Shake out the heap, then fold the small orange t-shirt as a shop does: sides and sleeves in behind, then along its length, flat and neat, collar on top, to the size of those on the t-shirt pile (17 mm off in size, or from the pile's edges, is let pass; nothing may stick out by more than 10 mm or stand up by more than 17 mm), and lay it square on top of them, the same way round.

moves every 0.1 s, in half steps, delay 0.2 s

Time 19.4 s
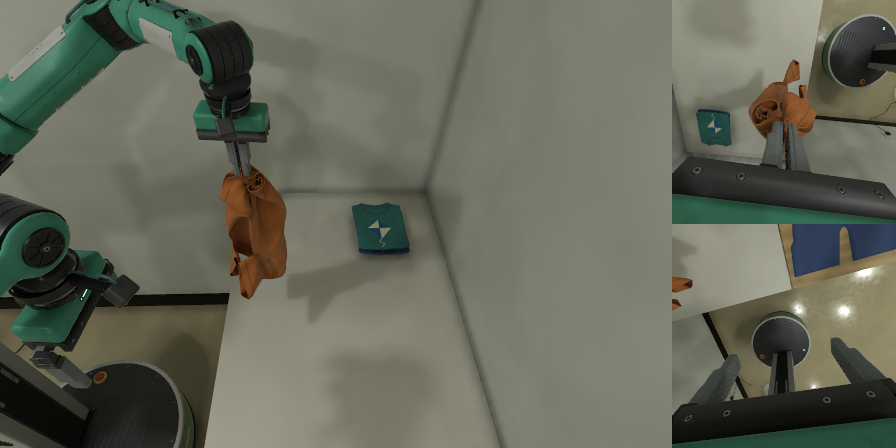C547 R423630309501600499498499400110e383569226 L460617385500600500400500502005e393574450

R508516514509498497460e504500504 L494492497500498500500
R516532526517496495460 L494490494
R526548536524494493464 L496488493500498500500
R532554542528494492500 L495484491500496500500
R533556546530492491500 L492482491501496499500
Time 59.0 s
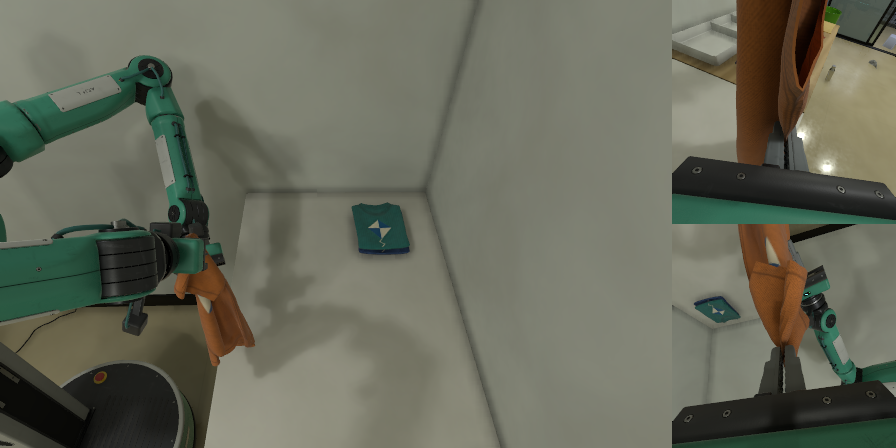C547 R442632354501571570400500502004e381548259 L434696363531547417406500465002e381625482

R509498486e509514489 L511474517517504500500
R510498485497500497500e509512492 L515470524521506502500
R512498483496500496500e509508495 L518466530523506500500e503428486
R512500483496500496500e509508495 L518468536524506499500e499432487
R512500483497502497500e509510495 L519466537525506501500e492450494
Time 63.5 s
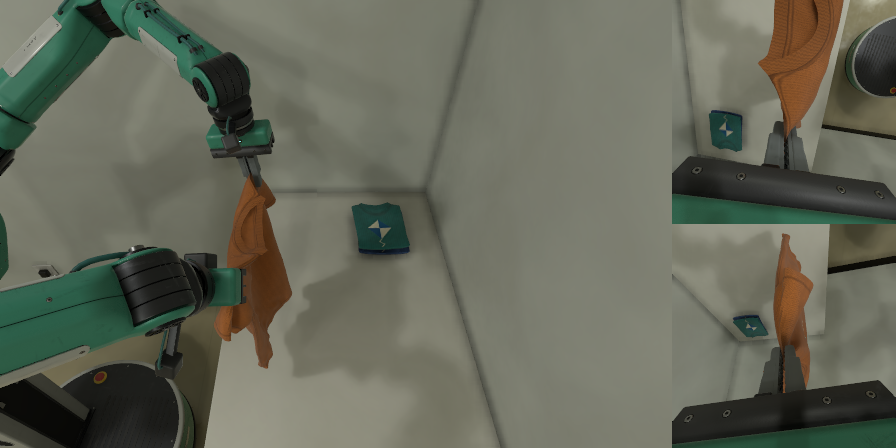C547 R461634335513581557401514502004e386557247 L463634396515599495401515502002e384572461

hold
hold
hold
hold
hold
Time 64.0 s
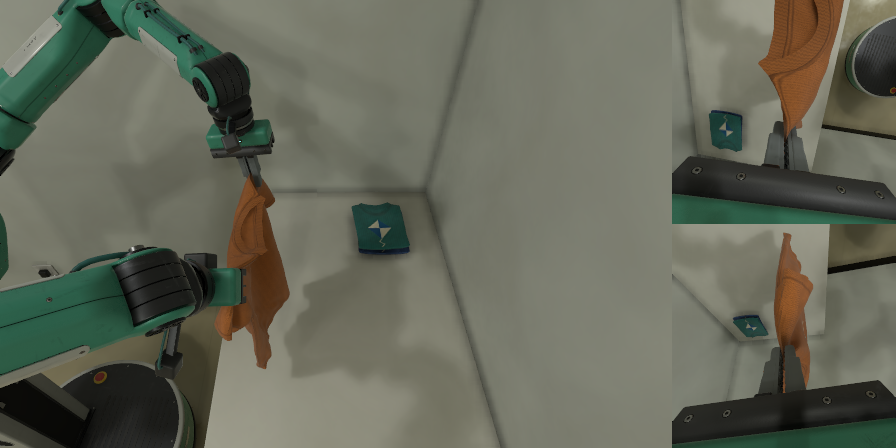C547 R461634335513581557401514502004e386557247 L463634396515599495401515502002e384572461

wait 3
R511420500e506514483 L513420499
R523354500e508520476 L524354499
R516388493e507512490 L513386493
R500476494e510512499 L497476494
R484572501e517524492 L484576501
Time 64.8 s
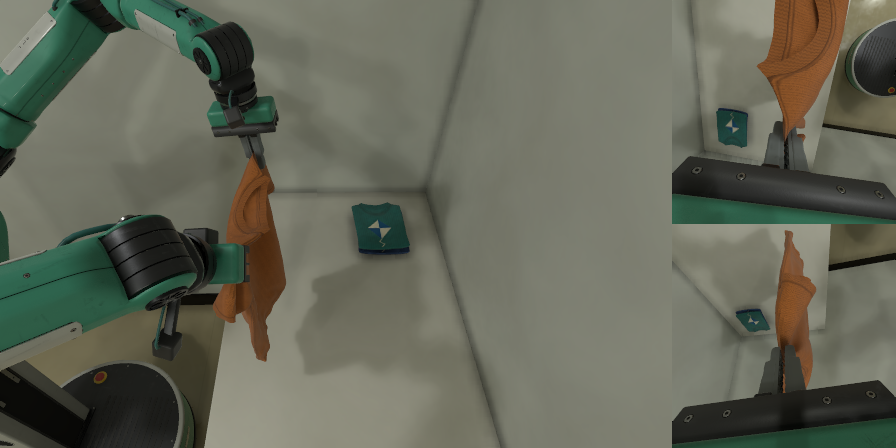C547 R465615335513581557401515502004e386559244 L466615396515599494401515502002e383566456

R476634504e524538485 L476638504
R480602502 L482604504
R493524498 L493522501
R507422496 L507420496
R517360495 L517358495e504462460
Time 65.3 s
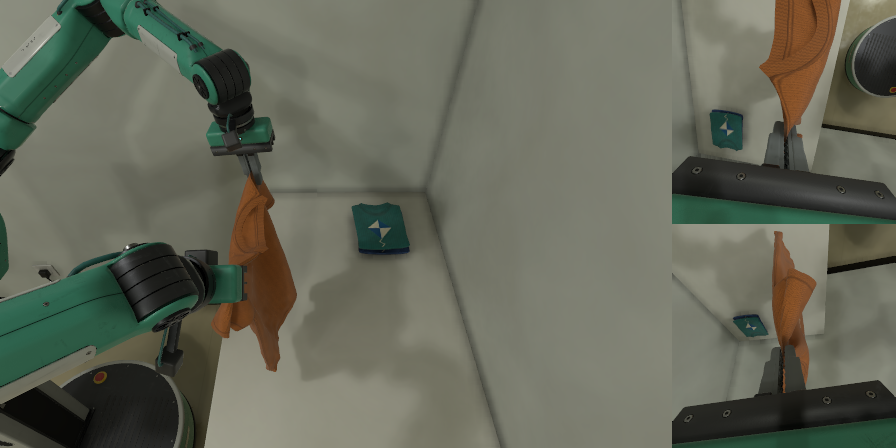C547 R462634336513581557401514502004e389564241 L463634397515599495401515502002e384572461

R511392497 L511392495e504468463
R500476500 L500474497e506494486
R489576500 L490576501e507524516
R479636501 L480638502e509542533
R480604500 L479606501e508534523
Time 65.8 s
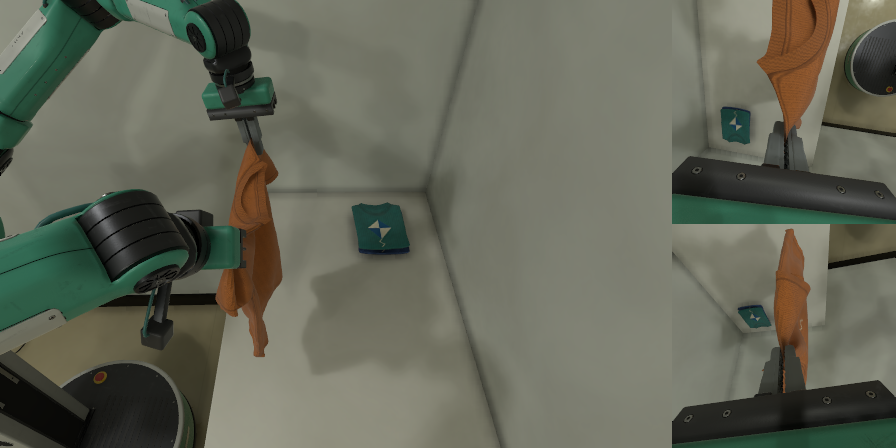C547 R464616335514581557401515502004e387561242 L465616396515599495401515502002e384568458

R489534500 L487532498
hold
hold
hold
L500500500
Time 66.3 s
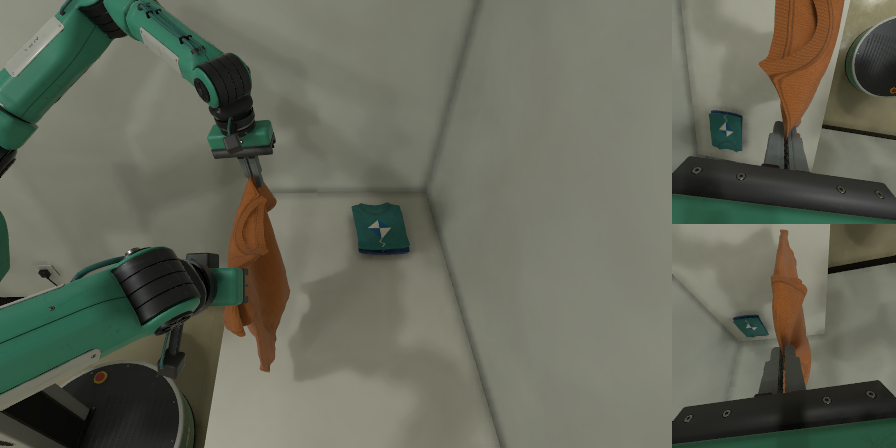C547 R461633335513581557401515502004e389564241 L462634396515599495401515502002e384572461

R501500499
hold
hold
hold
R493496498 L494496500
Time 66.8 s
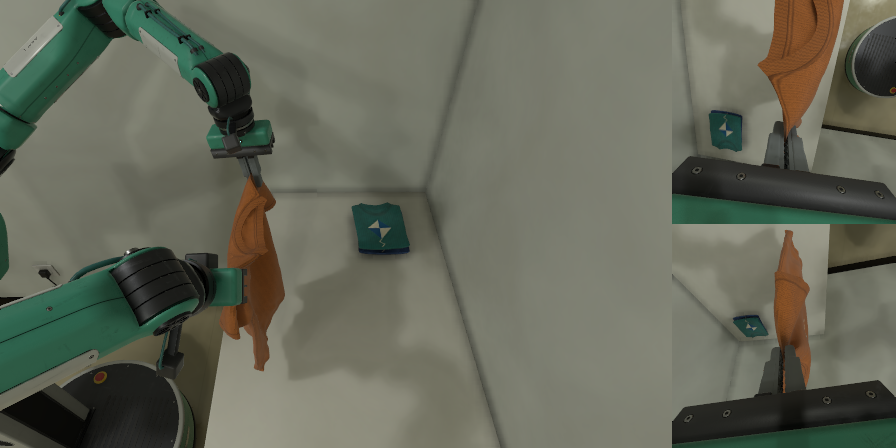C547 R462634335513581557401514502004e389565241 L463634396515599495401515502002e384572461

R496496498 L496496501
hold
hold
R496498498
hold
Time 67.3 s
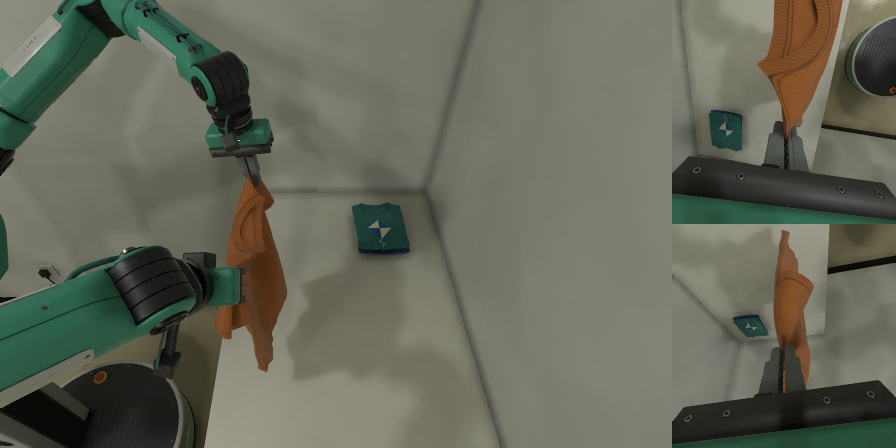C547 R461633335513581557401515502004e389564241 L462633396515599495401515502002e384572461

hold
hold
hold
hold
hold
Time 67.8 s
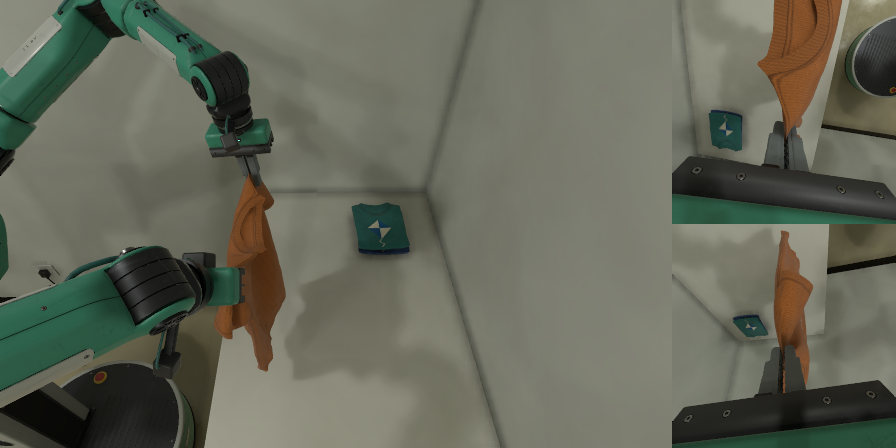C547 R461633335513581557401515502004e389564240 L462633396515599495401515502002e384572461

hold
hold
hold
hold
hold
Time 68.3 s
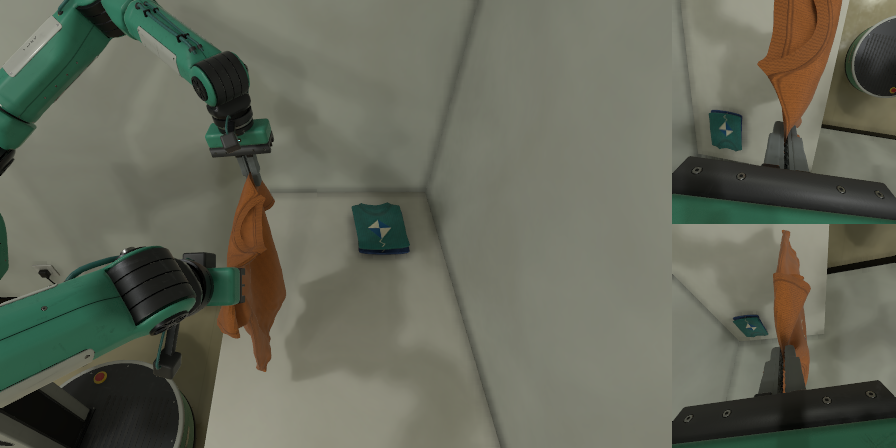C547 R461633335513581557401515502004e389564240 L462633396515599495401515502002e384572461

hold
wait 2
B501500500
B506500501
B515500503
B524500505
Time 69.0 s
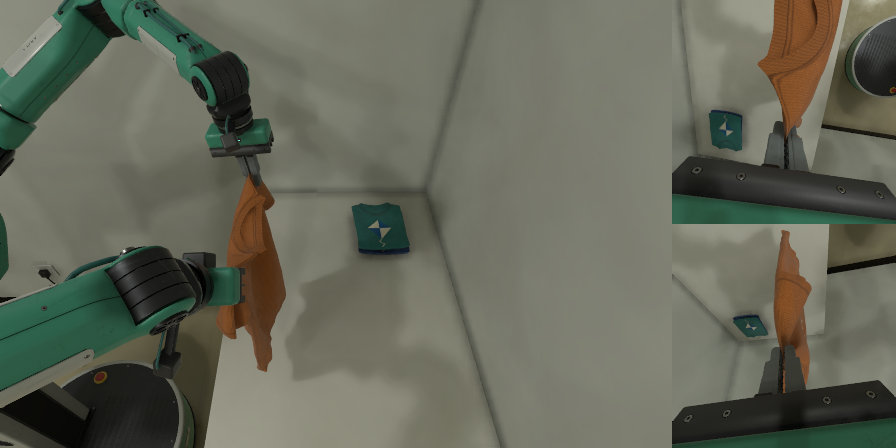C547 R461633335513581557401515502004e390564240 L463633397515599495401515502002e385572462

B533499507
R506502500 B540499508
B545500509
B548500509
B549499510
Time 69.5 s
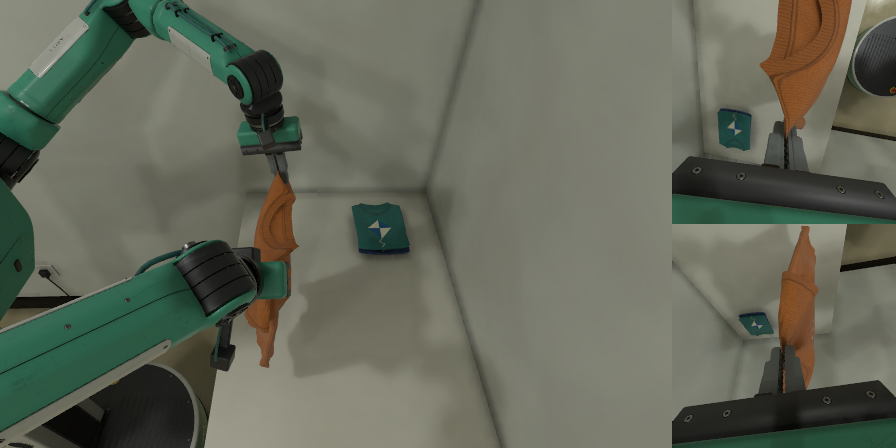C547 R481634339511581557401514499004e412565243 L481634400515599496401515499002e400573463

B548499510
B546500509
B542500508
B536500507
B529499506
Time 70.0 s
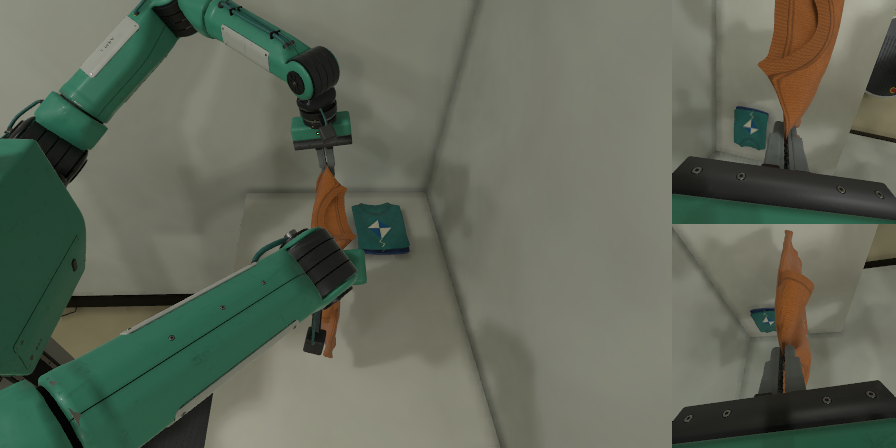C547 R507633345509581558401514496004e440564246 L504634406515599496401515496002e421572466

B521499504
B511500502
hold
hold
hold
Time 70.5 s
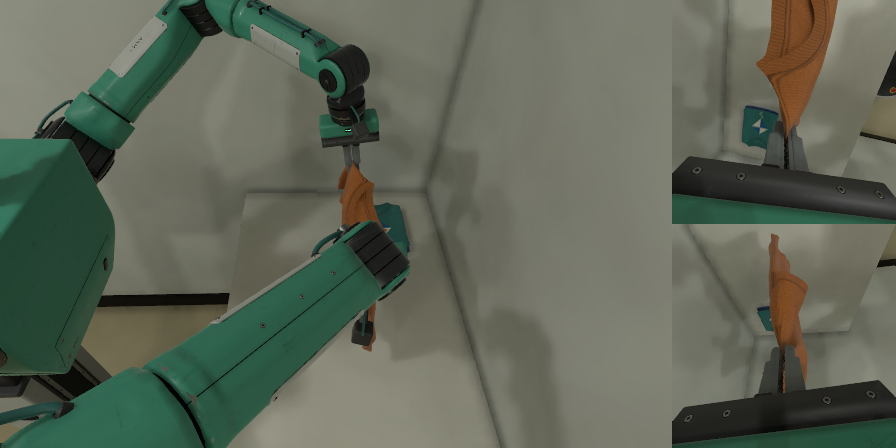C547 R516633347509581558401514495004e450564247 L512633408515599496401515494002e428572468

hold
hold
hold
hold
hold
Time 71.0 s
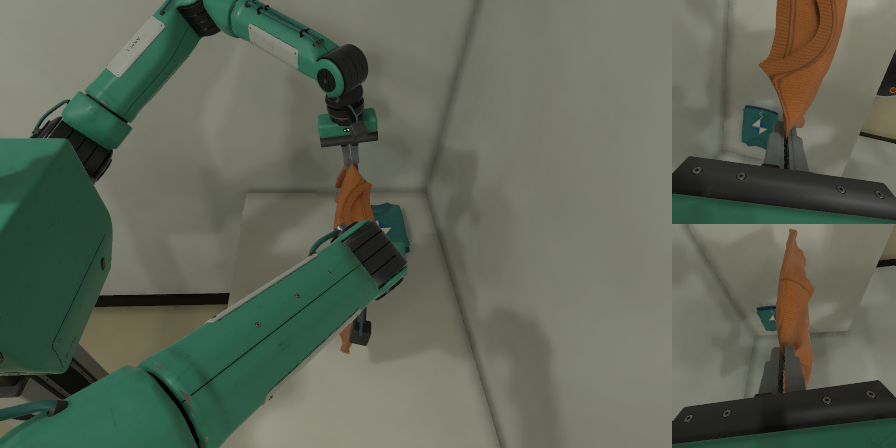C547 R516633347509581558401514495004e451564247 L512634408515599496401515494002e429572467

hold
hold
R499500499 L499500499
hold
hold
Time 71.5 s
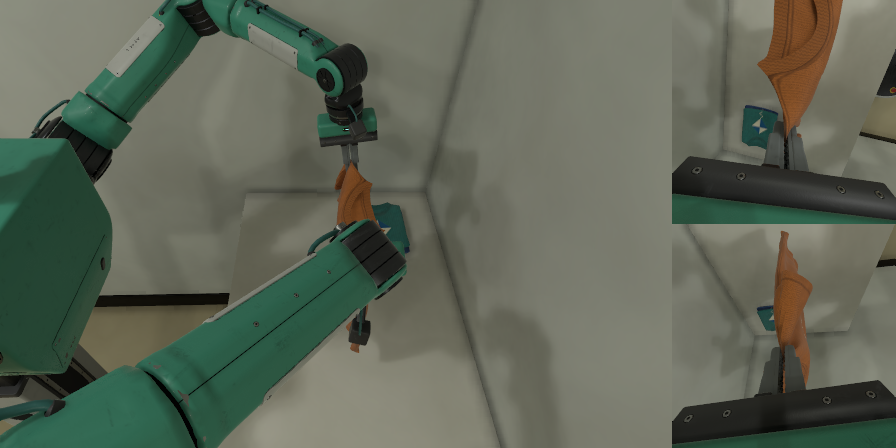C547 R515633347509581558401515495004e451564247 L512633408515599496401515494002e429572467

hold
hold
hold
hold
L499498499
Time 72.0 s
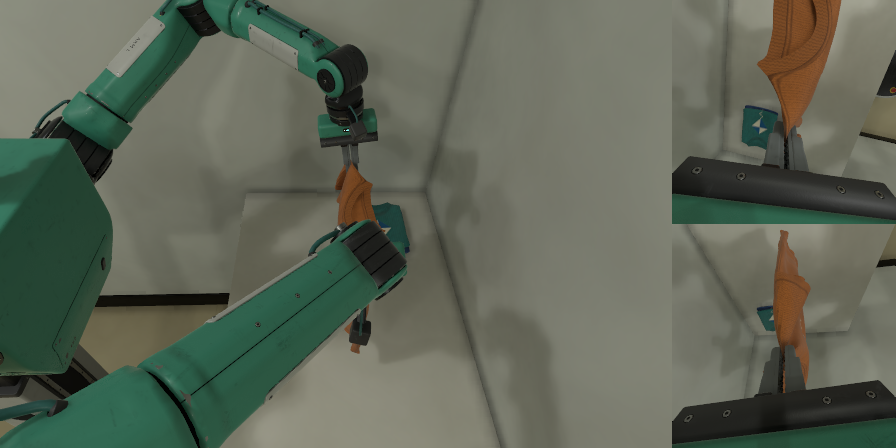C547 R515633347509581558401515495004e451564247 L512634408515599496401515494002e429572467

hold
hold
hold
hold
hold
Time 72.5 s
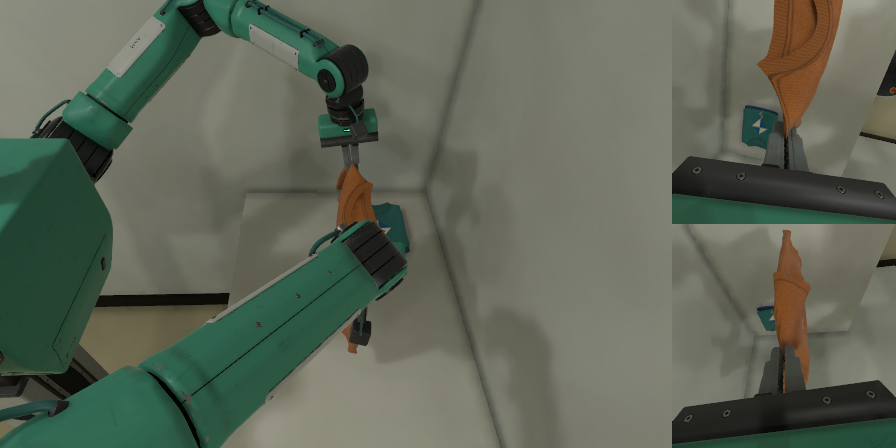C547 R515633347509581558401514495004e451564247 L512634408515599496401515494002e429572467

hold
hold
hold
hold
hold
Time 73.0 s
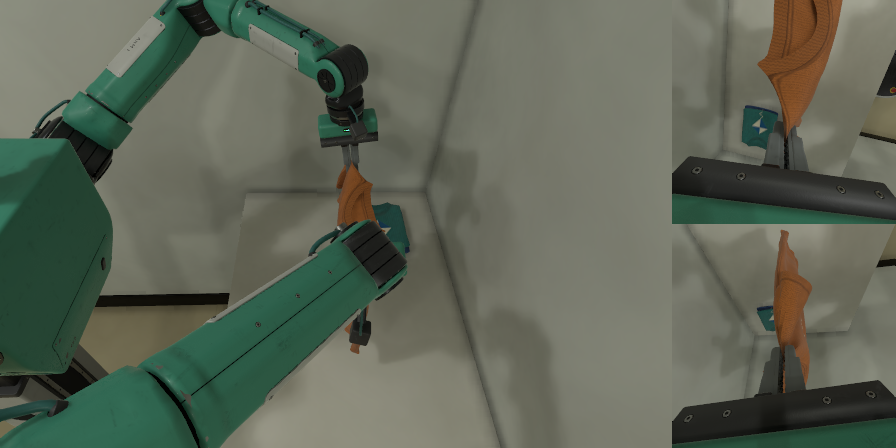C547 R515633347509581558401515495004e451564247 L512634408515599496401515494002e429572467

hold
hold
hold
hold
hold
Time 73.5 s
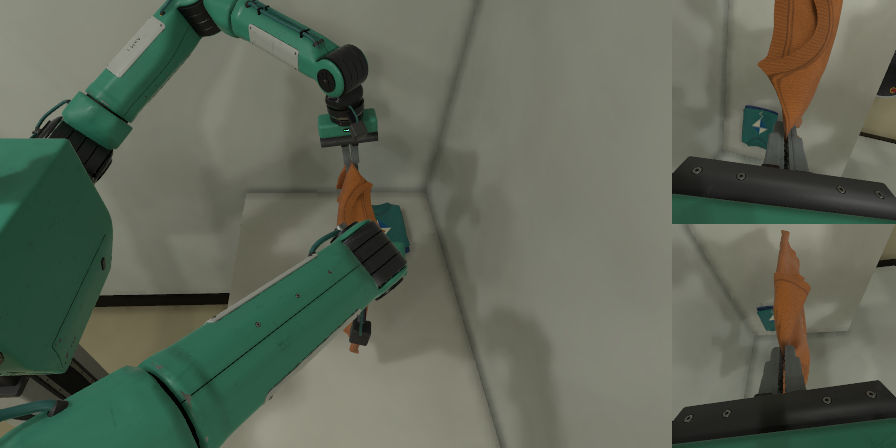C547 R515633347509581558401515495004e451564247 L512634408515599496401515494002e429572467

hold
hold
hold
hold
hold
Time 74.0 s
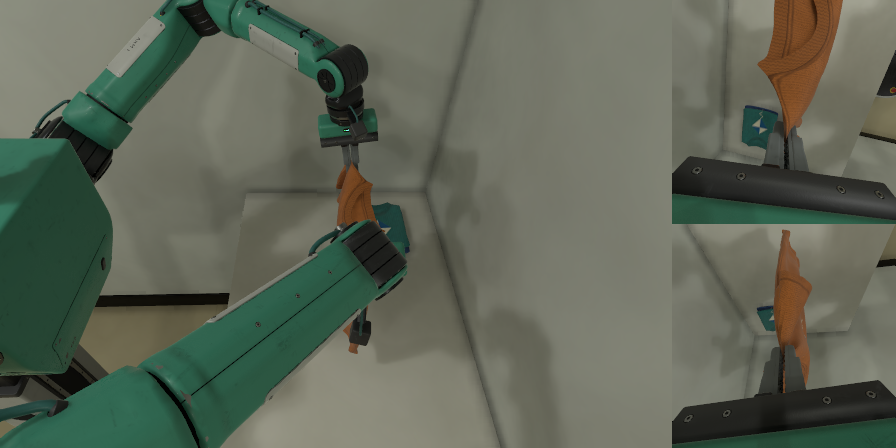C547 R515633347509581558401515495004e451564247 L512634408515599496401515494002e429572467

hold
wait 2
R499504499e506512503 L497504497e507508496
R499518499e506526503 L497518497e507522496
R499534499e506540503 L497534500e506538497
R499546499e506548503 L497546500e506546497
